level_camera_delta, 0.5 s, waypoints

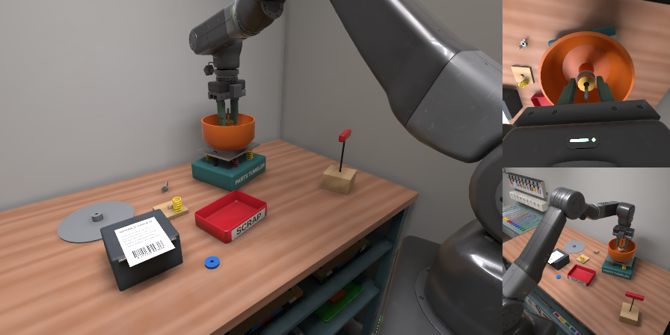R -70 217 811, 0 100 0, 66 0 75, 39. Base. Camera 402, 0 42 91, 100 0 0

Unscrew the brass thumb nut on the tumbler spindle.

R500501501500624500500 B500500500
